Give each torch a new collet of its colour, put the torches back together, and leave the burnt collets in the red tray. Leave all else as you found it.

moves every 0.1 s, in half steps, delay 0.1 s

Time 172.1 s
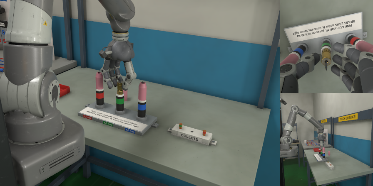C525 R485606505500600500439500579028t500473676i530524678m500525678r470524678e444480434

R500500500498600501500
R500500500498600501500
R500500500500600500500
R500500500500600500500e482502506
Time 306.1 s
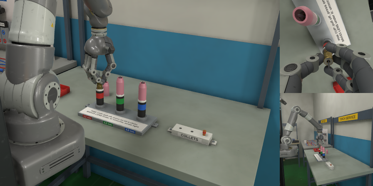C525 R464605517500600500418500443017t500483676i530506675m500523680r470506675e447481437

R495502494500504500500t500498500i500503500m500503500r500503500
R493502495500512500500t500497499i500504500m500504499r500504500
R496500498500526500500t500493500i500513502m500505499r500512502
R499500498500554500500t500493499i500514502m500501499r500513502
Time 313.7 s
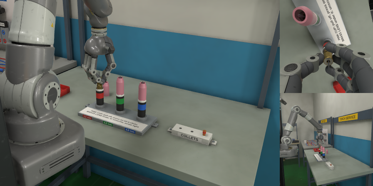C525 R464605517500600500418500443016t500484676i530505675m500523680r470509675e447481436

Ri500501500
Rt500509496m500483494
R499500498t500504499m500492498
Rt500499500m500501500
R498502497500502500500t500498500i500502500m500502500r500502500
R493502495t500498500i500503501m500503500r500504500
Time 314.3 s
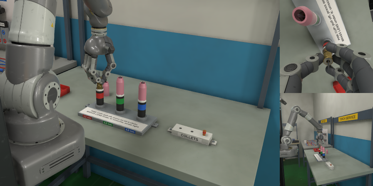C525 R464605517500600500418500443018t500482676i530507675m500524680r470510675e447481436

R495500497500510500500t500497500i500505501m500504500r500505501
R496500498500524500500t500493499i500513501m500505499r500509501
R499500498500552500500t500493499i500513502m500500499r500509502
R500500500500580500500t500494499i500510502m500498499r500508502
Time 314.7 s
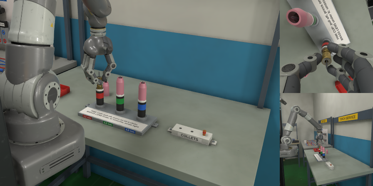C525 R463605516500600500410500456029t500476676i530515676m500528680r470517676e446481436

R500500500500596500500t500498500i500506501m500497499r500505501
R500500500500600500500
R500500500500600500500t500501500m500498499r500502500
R502500499500600500500
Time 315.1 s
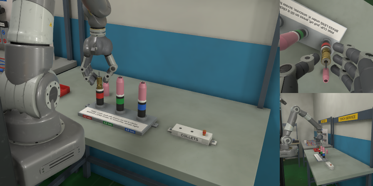C525 R463605516500600500404500526029t500472676i530523678m500525679r470523678e444481436

R500500500500600500500t500501500
R500500500500600500500
R500498500500600500500
R500498500500600500500e485502504
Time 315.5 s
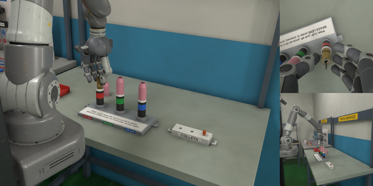C525 R463605516500600500441500581028t500473676i530524678m500524678r470524678e443481436

R500500500500600500500
R500500500500600500500
R502500499500600500500
R500500500500600500500
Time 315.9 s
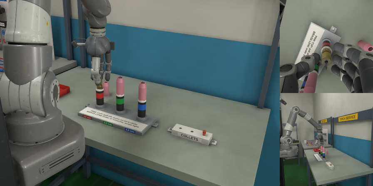C525 R463605516500600500515500599028t500473676i530524678m500524678r470524678e440481437

R500500500500600500500
R500500500500600500500
R500500500500600500500
R500500500500600500500
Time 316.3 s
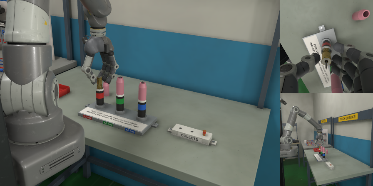C525 R463605516500600500585500553028t500473676i530524678m500524678r470524678e438481438

R500500500500598500500e481502505
R500500500500600500500
R499500498500600500500
R502500499499600498500
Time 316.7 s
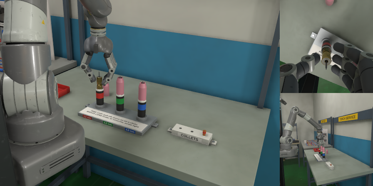C525 R463605516500600500599500488028t500473676i530524678m500524678r470524678e435482439

R500500500500602500500
R498500501502602499500
R500500500500604500500
R500500500500604500500
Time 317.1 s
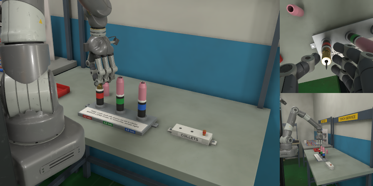C525 R463605516500600500554500416028t500473676i530524678m500524678r470524678e431482439

R500500500499604498500
R500500500499606498500e469508509
R500500500500584500500
R500500500500542500500
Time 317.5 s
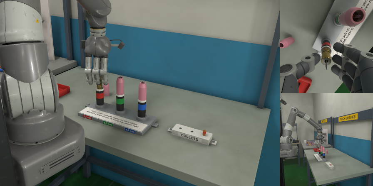C525 R463605516500600500478500402028t500473676i530524678m500524678r470524678e426483441

hold
hold
hold
Rt500507500i500493500m500492500r500493500
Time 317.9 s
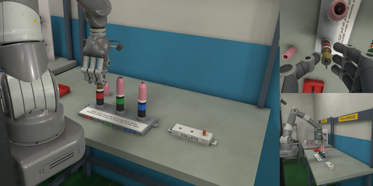C525 R463605516500600500468500405028t500473676i530524678m500524678r470524678e425484441

Rt500503500i500499500m500498500r500499500
R501500502500498500500t500514495i500493498m500493498r500493498
R502500503t500505500i500495500m500495500r500496500
R501500504t500498501i500497501m500500501
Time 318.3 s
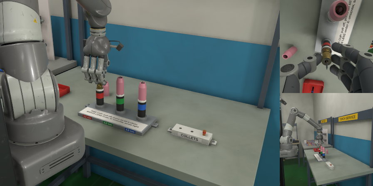C525 R463605516500600500469500405018t500480675i530518677m500521678r470518677e425484442

R501500504500496500500t500497501i500497501r500498501
R501502504500486500500i500497500m500499499r500496500
R501502502500470500500t500514495i500494497m500489496r500494498
R498500501500438500500t500528487i500488494m500481493r500488494
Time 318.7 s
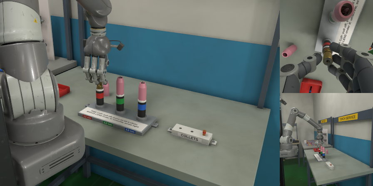C525 R463605517500600499480499402019t500480675i530514677m500523679r470514677e426484442

R498498501501408502500t500535481i500484493m500476491r500485493
R497498500501396502500t500531483i500488495m500475491
R498498494500396500500m500472490
R499498493500396500500i500497499m500469488r500497499
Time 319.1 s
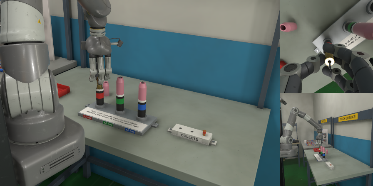C525 R462605517500600499552499415015t500487673i530499671m500525679r470500671e431483441

R499498493501394502500t500526486i500499500m500470489r500499500
R502498493501396502500t500525487i500500501r500500501
R502498493501398502500t500524487i500501501m500471489r500501501
R503498495501400502500t500523488i500502501m500472490r500502501
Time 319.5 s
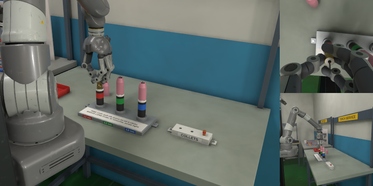C525 R461605516501600499597499477015t500487674i530499671m500525679r470499671e435482439

R503498495501400502500t500521489i500502501m500473490r500502501
R505498496501398502500t500520490i500502501m500474491r500502501
R505498496501400502500t500519491i500502501r500502501
R506498498498400501500
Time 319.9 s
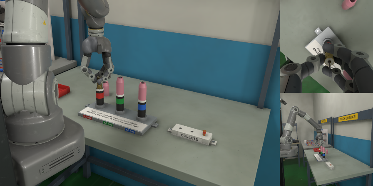C525 R461605515501600500590499543015t500486674i530500672m500525679r470501672e437481437

R504498499498398501500t500519491
R504498499500398500500
R504498499501400502500t500519491i500501501r500501501e504498499
R504498502498400501500t500518492m500475492
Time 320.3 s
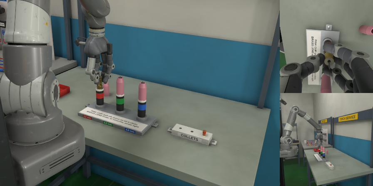C525 R463605515500600501525499597015t500486674i530501673m500524679r470502673e440480436

R502498503498400501500
R504498502500400500500t500517492m500476492
R501500502500398500500t500516493i500501501m500477493r500501501
R501500502498400501500t500514494i500502501m500478493r500502501
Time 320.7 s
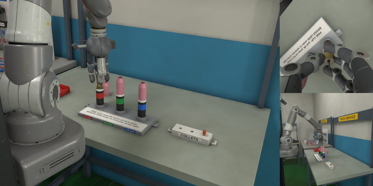C525 R464605515500600501451500587015t500486675i530502674m500524680r470503674e442480436

R501500502498400501500t500512495i500503501m500480493r500503501
R501500504500400500500t500509496i500503501m500481494r500503501
R500500503500400500500t500508497i500503501m500482494r500503501
R500500503500398500500m500480493
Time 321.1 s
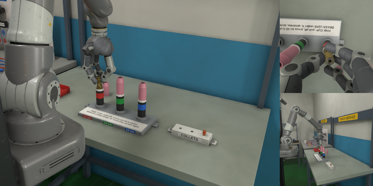C525 R464605516500600500407500537016t500486675i530505675m500524680r470506675e444480436

R500500503500398500500t500510496
R500500503500400500500m500480493
R498498501500402500500
R498494501500430500500
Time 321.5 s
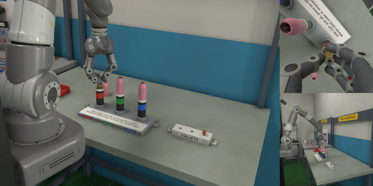C525 R464605517500600500407500462016t500485675i530506675m500524680r470507675e447481436

R500492500500472500500
R499492498
Rt500511496i500499500m500479493r500499500
R500498500
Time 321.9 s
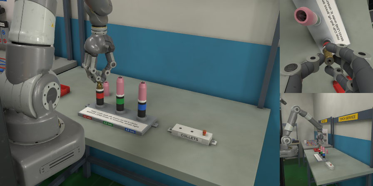C525 R464603517500600500418500443016t500485675i530506675m500524680r470507675e447481435

hold
Rt500510496m500481493
Rt500508497i500501501m500482494r500501501
R500486500i500502501m500483494r500502501
R500466500t500507497
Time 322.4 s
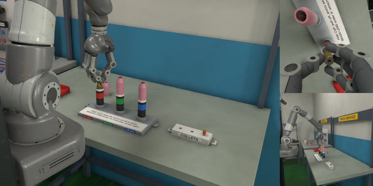C525 R464603517500600500418500443016t500485675i530506676m500524680r470507676e447480435

R500444500t500506497r500502500
R500426500t500506498i500501500
R509426505m500482494
R521438517t500511496i500499499m500481493r500498499
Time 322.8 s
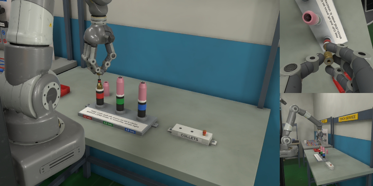C525 R464592517500600500418500443016t500484675i530507676m500523680r470509676e446479430

R540466535t500513495i500498499m500481493
R560492550498502501500e519520553
R566528555497504502500t500512495
R562560553498504504500
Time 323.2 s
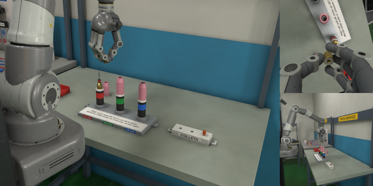C525 R474584525499600499417499444016t500484676i530506675m500523680r470507675e450482439

R556584545498506504500t500511495
R550598537500506503500t500510496
R542604533500506503500
R539606533500506503500
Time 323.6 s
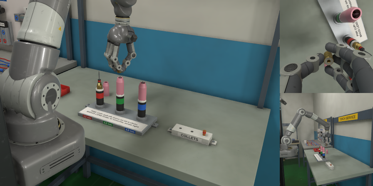C525 R485603535496600497415495447016t500484675i530506675m500523680r470507675e459492455

R536602530
R533596525501504502500
R521584517e521544542
R511572507
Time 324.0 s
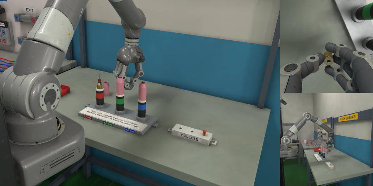C525 R493625541494600496414492450016t500484675i530506675m500523680r470507675e466504467

R501552502
R499534498
R500518500
hold
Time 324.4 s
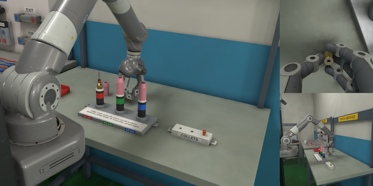C525 R494635541494600496414493450016t500484675i530506675m500523680r470507675e467507470

hold
Rt500509497m500482494
Rt500504499m500492498
R500500500500502500500t500499500m500501500
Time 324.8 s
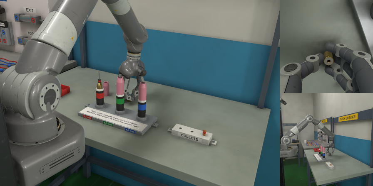C525 R494636541494600497414493450016t500484676i530506675m500523680r470507675e468508470

Rt500498500i500502500m500502500r500502500
R498498497t500497499i500504500m500502499r500504500
R493494495t500496499i500505500m500503499r500505500
R493476495t500491500i500513502m500506499r500512502
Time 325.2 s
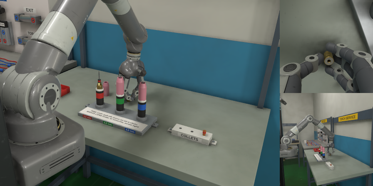C525 R493635541494600497413493451021t500481675i530508675m500526680r470510675e467507470

R496456498i500514502m500502499r500512502
R492430493i500511502m500498499r500510502
R483410485i500507501m500496499r500506501
R470398475500500497500r500504501
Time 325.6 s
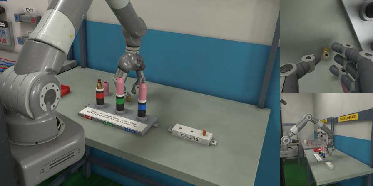C525 R492623540494600497413493451031t500474676i530522677m500528679r470522677e464500463

R458394467502500496500i500502501
R454394465502500496500e451442432
R455396462500498497500m500499500e451450432
R446410454500498497500
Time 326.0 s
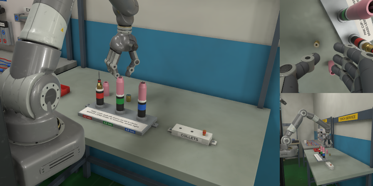C525 R483600533497600499413497451030t500473676i530525678m500526678r470524678e454487447

R434428445499500496500
R427460440
R430494443499500498500
R449528459
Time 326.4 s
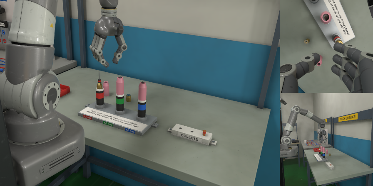C525 R468588521500600500413500450029t500473676i530525678m500525678r470524678e445479431

R470548475
R488560492
R498560497
R500552500
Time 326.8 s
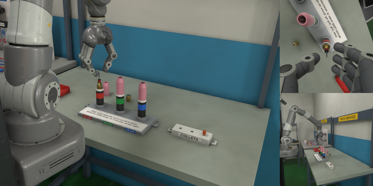C525 R463598516500600500413500450029t500473676i530525678m500525678r470525678e446480433

R500542500
R500524500
hold
hold
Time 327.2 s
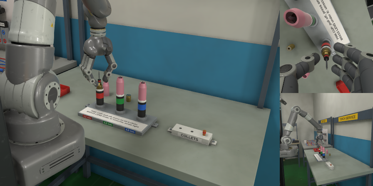C525 R463606516500600499413500450029t500473676i530525678m500525678r470525678e446481436

hold
Rt500503501m500498500
hold
Rt500503501m500498501
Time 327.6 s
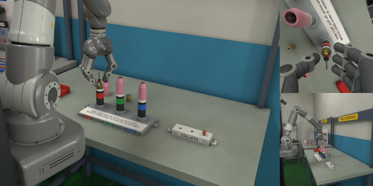C525 R463606516500600500413500450026t500475676i530525678m500524678r470525678e446481436

Rt500505500m500498500
Rt500505500m500498501
Rt500506499m500497500
Rt500505499m500497500
